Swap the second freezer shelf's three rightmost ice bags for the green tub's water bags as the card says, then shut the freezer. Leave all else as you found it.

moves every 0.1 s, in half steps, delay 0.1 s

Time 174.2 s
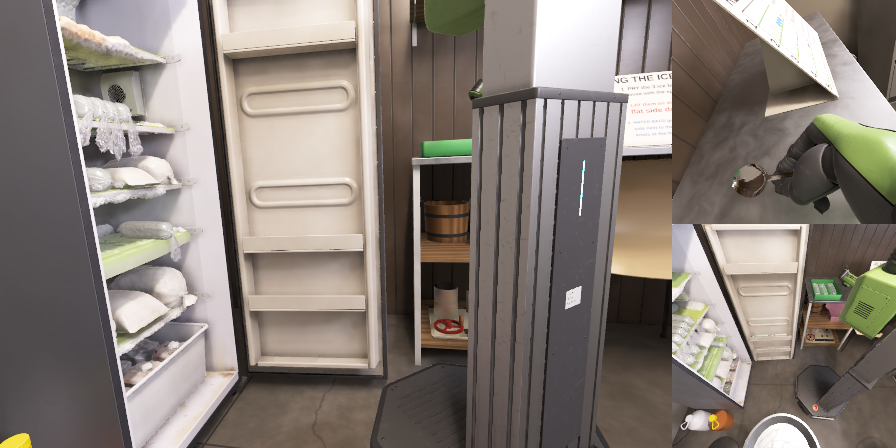C511 R665488618511559580587533464000t514545623i521550625m504548621r492525575e654455518

Rr500501497
R498500501500500500500r500502497
Rt505496500r500502497
Rt511486501r500502497
Rt511485501r500502497
Rt511483501m501490492r500502497
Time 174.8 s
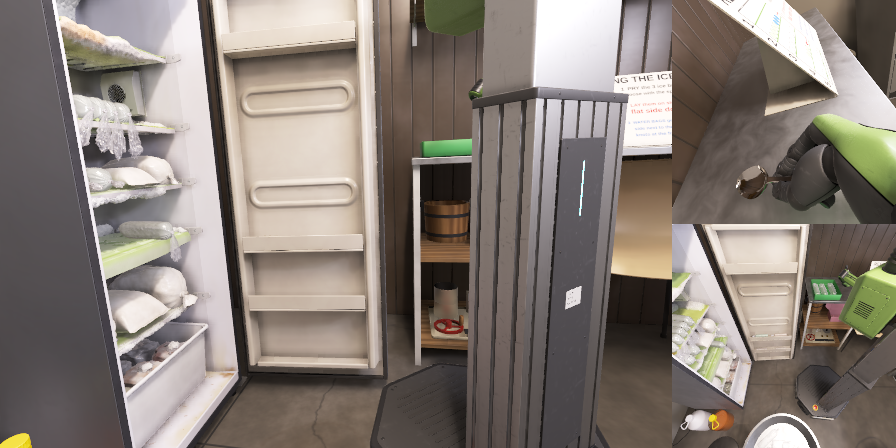C511 R665488619511558580587534464000t520532625i520545623m505539615r492528569e654455518

Rt510489500m500493493r499502497
Rt509492499m500494493r499502497
Rt509496499r499502497
Rt508498499i500499500m500498496r500502497
Rt507499499m500499496r500502497
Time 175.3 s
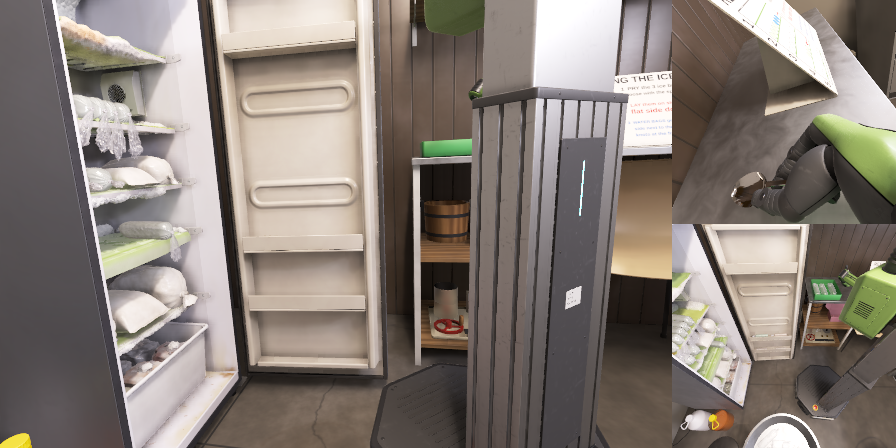C511 R665488619511558580587534464001t534521624i520541622m505531606r490531565e654455518

Rt507500499m500499496r500502497
Rt507500499m500499496r501503497
Rt506500499m500500496
Rt506500499m500500496r500503498
Rt506500498m500500496r499503499
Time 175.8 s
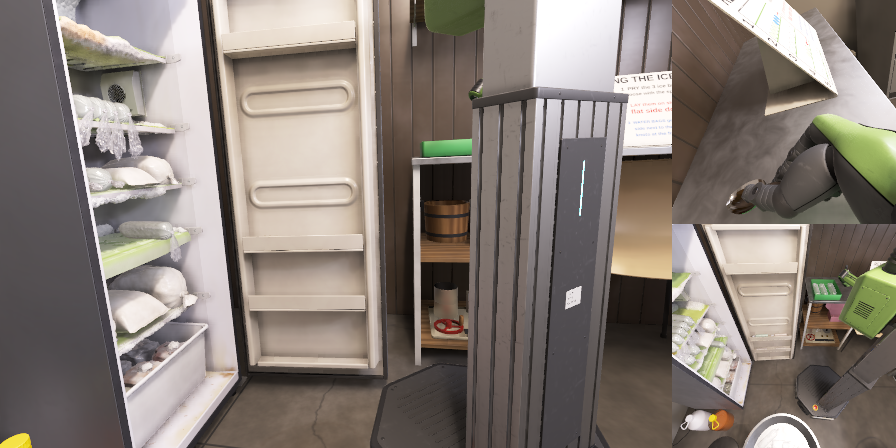C511 R665488619511558580587534464000t546520622i520541622m505530599r491535560e654455518

Rt506500498i500506502m500500496r498503499
Rt506500498m500500496r498503499
Rt506500498m500500496r498503498
Rt506501498i501506502m500500496r500501499
Rt506501498i501506501m501500495r501499500
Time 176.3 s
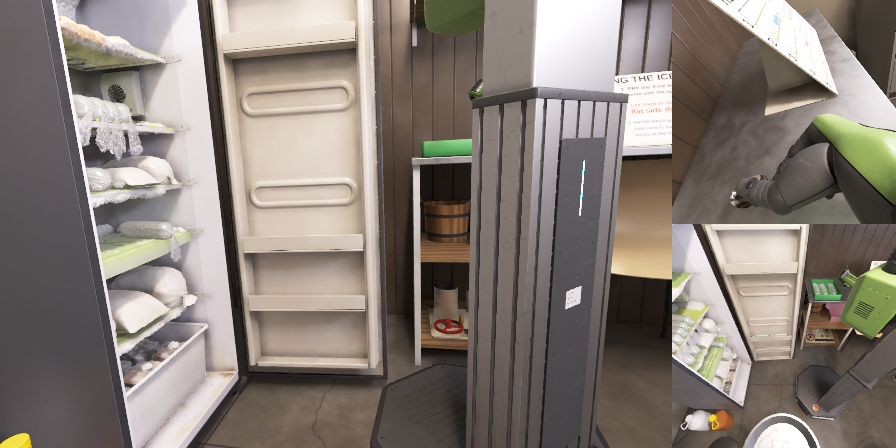C511 R665488619511558580587534464004t555521619i520549625m505530593r489539558e654455518

Rt506501498i501506501m501499495
Rt505500498m501499495
Ri500499499m500499495
Rt502500499i500497498m499500495
Rm499500497
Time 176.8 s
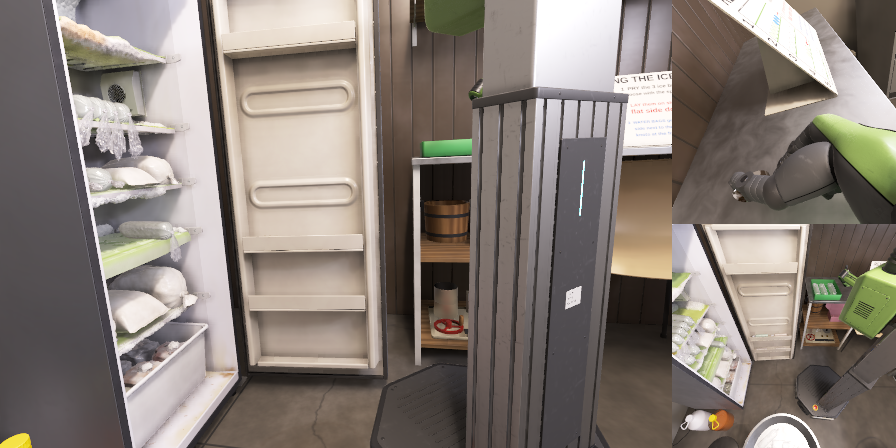C511 R665488619511558580587534464004t561521616i521551624m506530586r490538559e654455518

Ri500497498
Ri500497497
Ri499497497
Ri499496497
Ri499496497
Rt501496500i500496497
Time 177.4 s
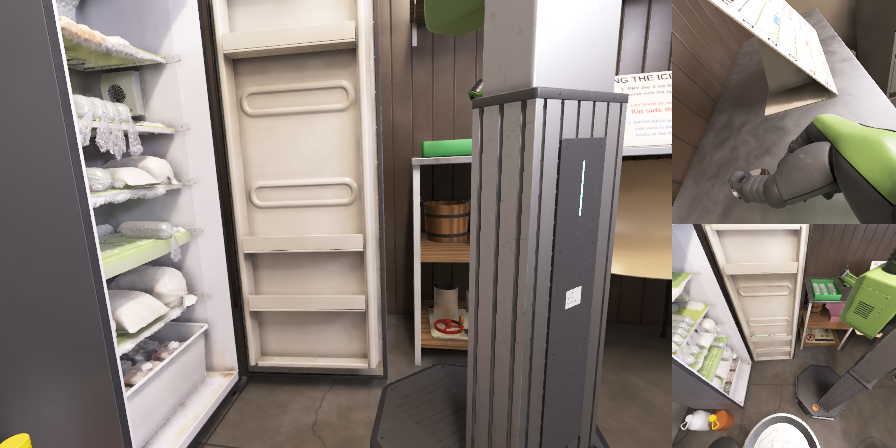C511 R665488619511558580587534464001t562521616i520545620m505530585r490538559e654455518

Rt499506501i500497497m500500499
Rt495520500i500497497m500500498
Rt493526498i500497497
Rt493526495i500496496
Rt494523493i500496496
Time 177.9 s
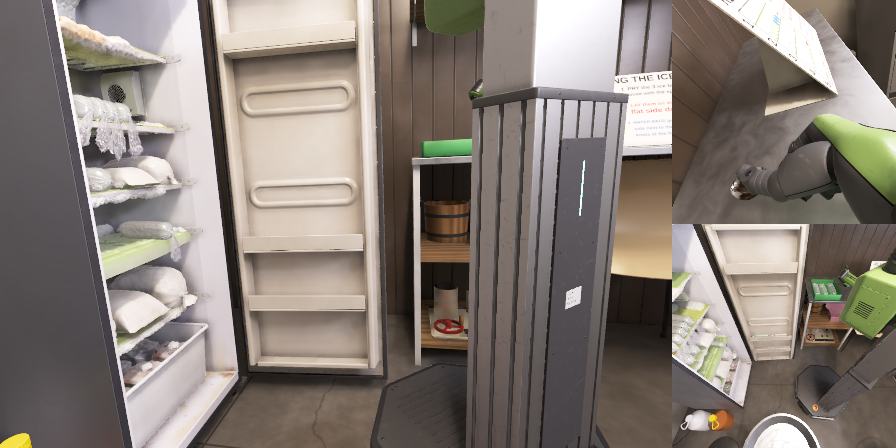C511 R665488619511558580587534464000t556544615i520540614m505530583r490538559e654455518

Rt497516494i499496496
Rt498510496
Rt499504499i500499500
Ri501503503
Ri501505504
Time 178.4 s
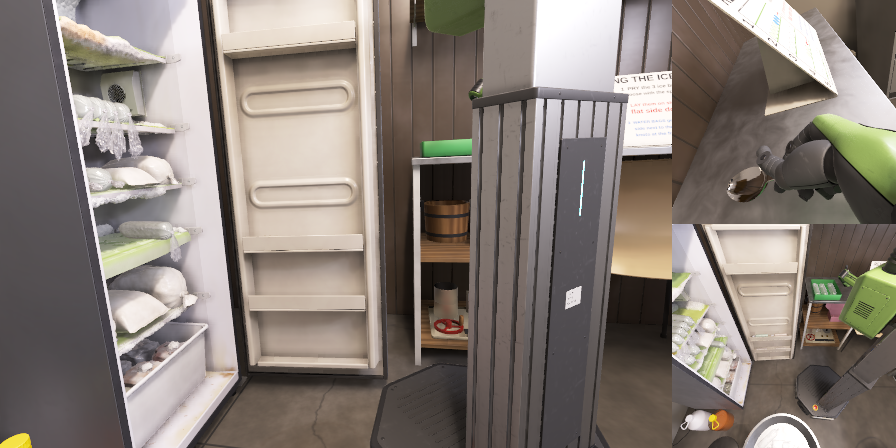C511 R665488619511558580587534464000t552560609i520537612m505530583r490538559e654455518

Rt499500500i500506505
Rt499500500i501505504
Rt499500500i500502502
Rt499500500i500498498
Rt497500501i499495496m500502498
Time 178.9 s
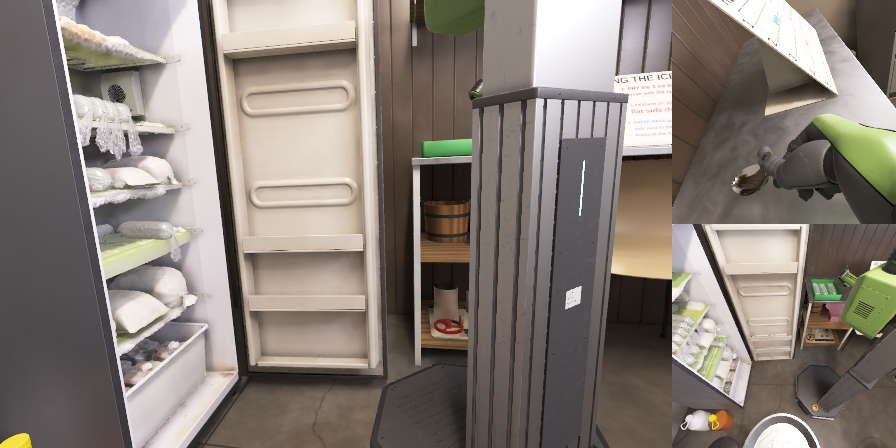C511 R665488619511558580587534464000t551560610i521544617m505530583r490538559e654455518

Rt483500504i499493495m500501496
Rt483500504i500492494m500501496
Rt483500503i500493494m500501495
Rt483502500i499496496
Rt482498501i500499498m501501496
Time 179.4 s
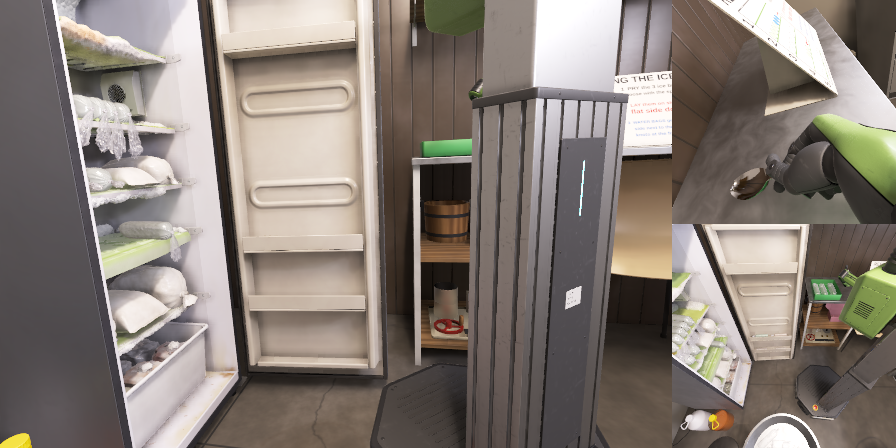C511 R665488619511558580587534464000t537560613i520537612m505532578r490538559e654455518

Rt481494503i500501500m501501496
Rt481492504i500501501m501501496
Rt482492503i500502502m501501496
Rt483492504i500501502
Rt484492503i500499500m500501497
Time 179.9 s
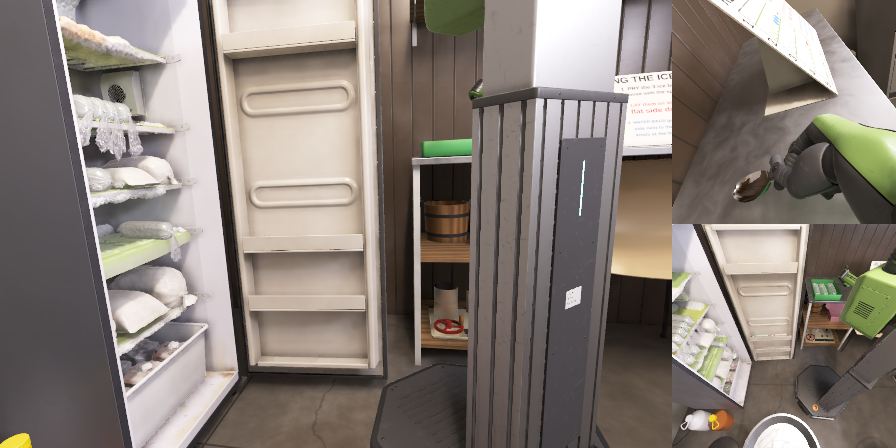C511 R665488619511558580587534464000t533561610i520541615m506533576r490538559e654455518

hold
hold
R497496477488490488500
R493492455475482478500
R491492440468476472500
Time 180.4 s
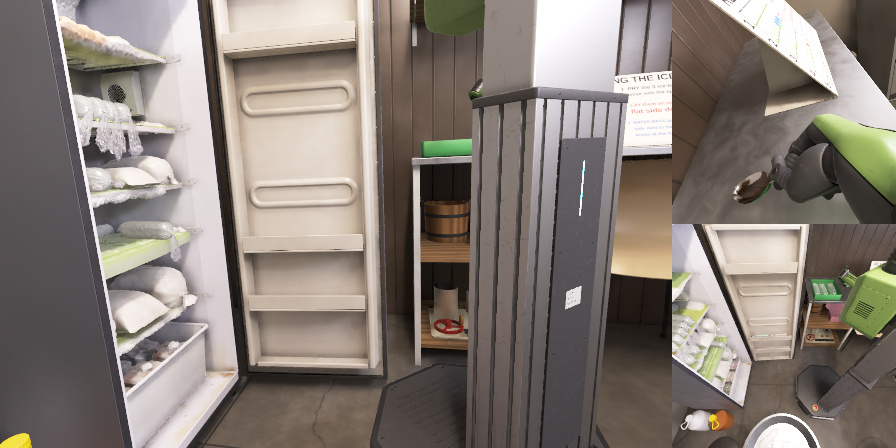C511 R664488614511564576591524467000t532560608i520541616m505533576r490538559e657455516

R491492440468476472500
R490494441468476472500
R488494442466476473500
R487494440466476473500
R487496440467476475500
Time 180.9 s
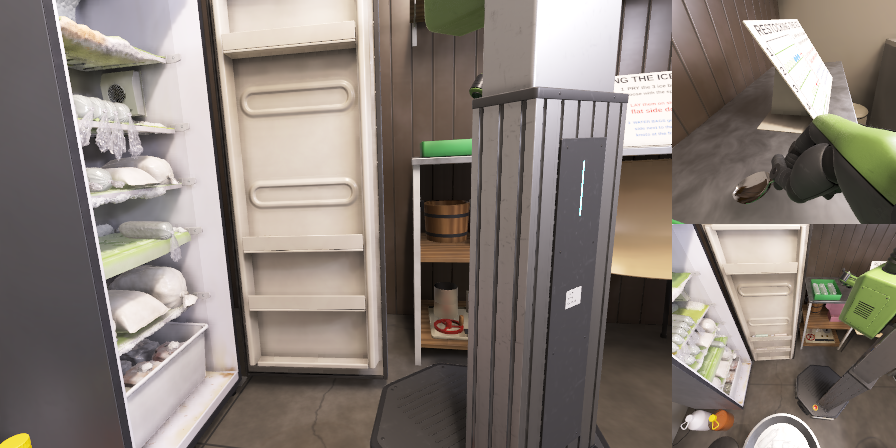C511 R662487600514579560599495483000t532560608i520541616m505533576r490538559e665452509

R488496442467476475500
R488498442465476476500
R488498442465476476500
R485500441466474478500
R484502439464474478500
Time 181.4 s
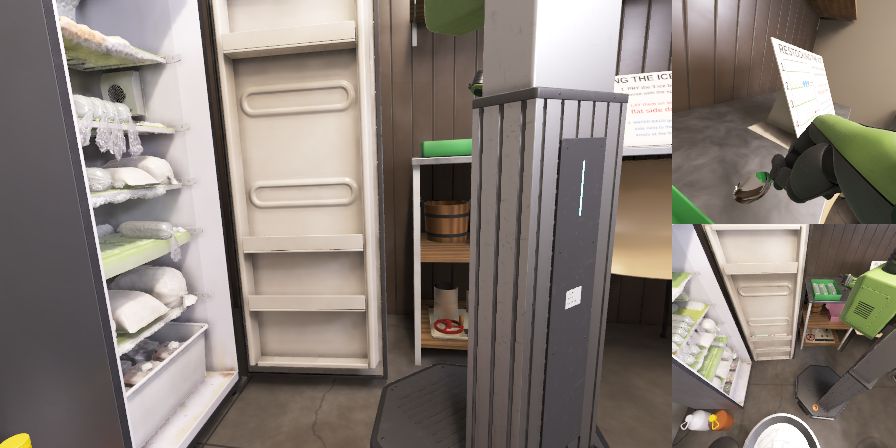C511 R660487582523590537595471513000t532560608i520541616m505533576r490538559e672448503

R484504439465474480500
R485506441465474480500
R485508441464472483500
R483512442463472486500
R481516443463472486500
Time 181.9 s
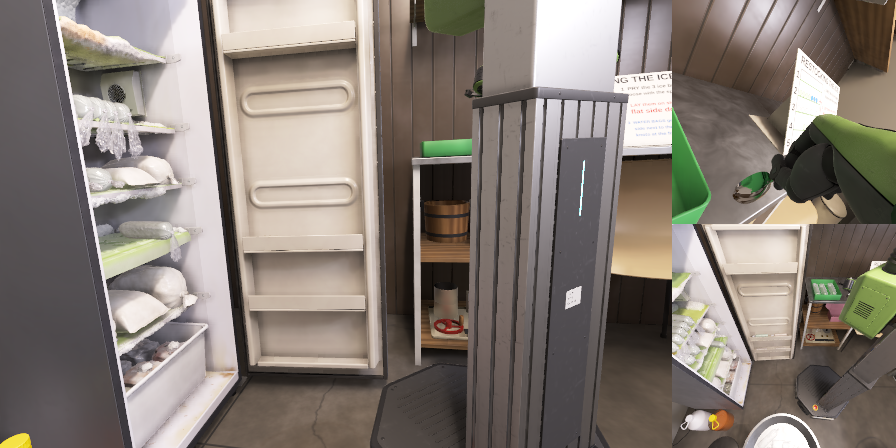C511 R657488567532593517583464543000t532560608i520541616m505533576r490538559e676445498

R481520441464472487500
R479526437464472492500
R476536430463472496500
R473548422463474501500
R471560419466480508500
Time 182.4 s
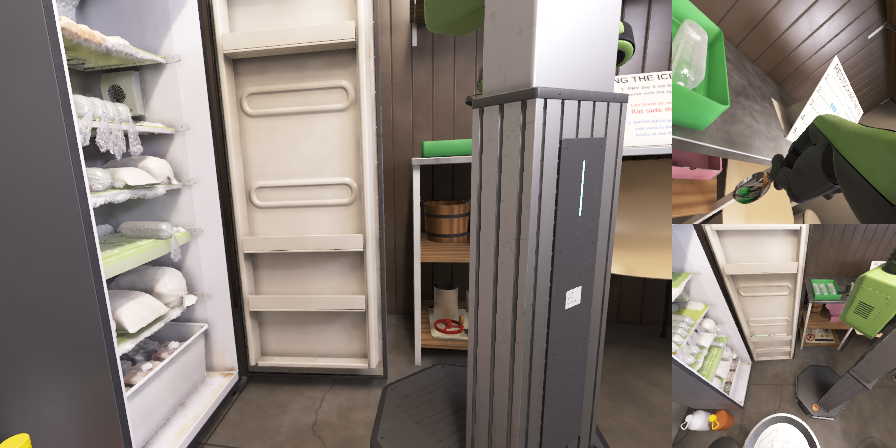C511 R652497547538592493564480574000t532560608i520541616m505533576r490538559e678446490

R471568419471486515500
R471576423478496520500
R471582428484504524500
R470586432489514524500
R469588435492520526500
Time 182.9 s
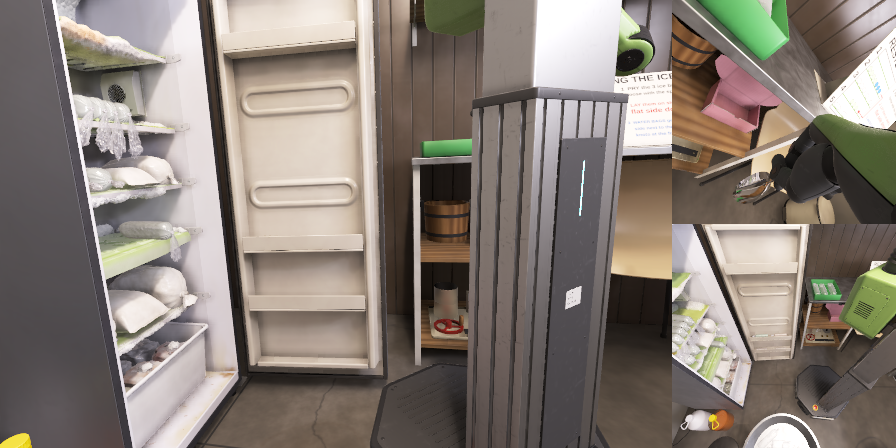C511 R645514528525594478562502578000t532560608i520541616m505533576r490538559e675455472

R468592437494526527500
R469592439496528526500
R471592438498532525500
R472594440500536524500
R470594441501538522500
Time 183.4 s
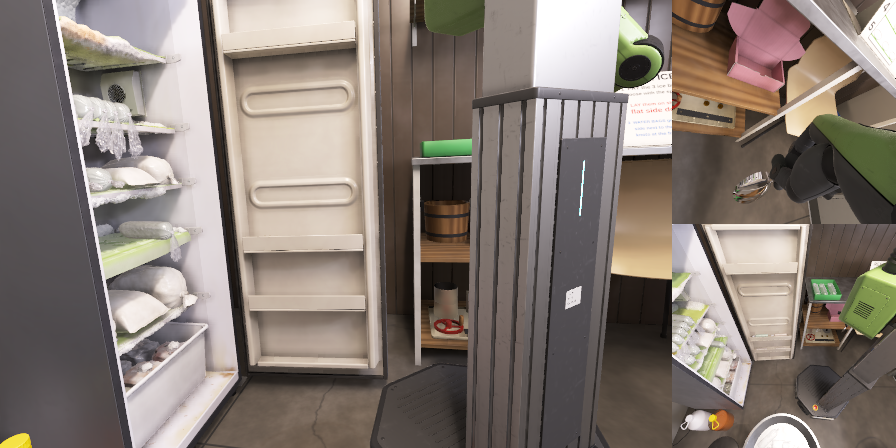C511 R636540511494596471579522558000t532560608i520541616m505533576r490538559e664464455

R470594441501540522500
R469594444502540519500
R471594443501540517500
R470594441500540515500
R470594441501542513500
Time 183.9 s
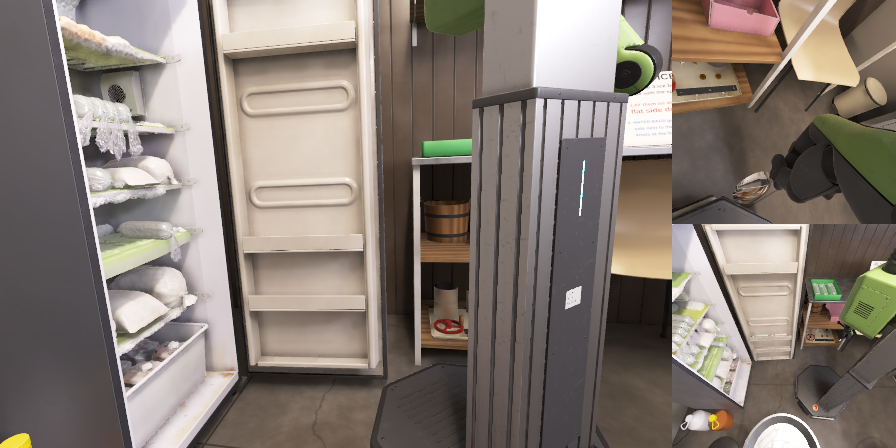C511 R628565496469593479589536527000t532560608i520541616m505533576r490538559e650471444

R468594442501542513500
R468592442501540513500
R469592439500540511500
R469590439501540508500
R471584443501536508500
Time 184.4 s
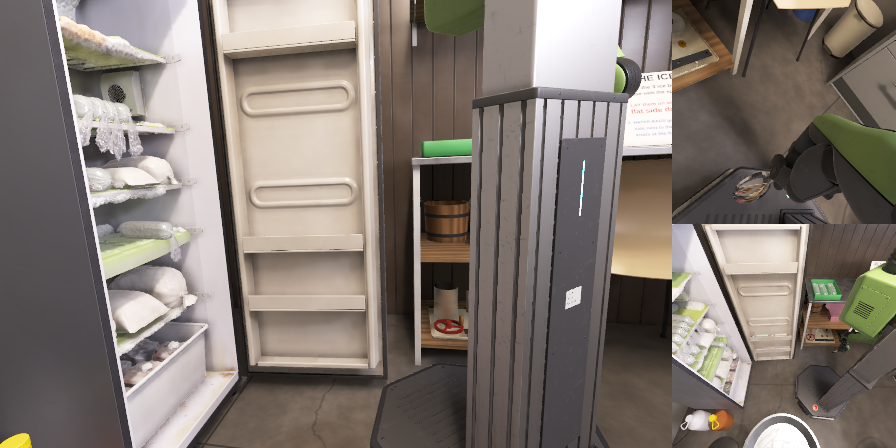C511 R620587482456589492590544497000t532560608i520541616m505533576r490538559e635477442

R476570449501530506500
R486542469499520503500
hold
hold
hold
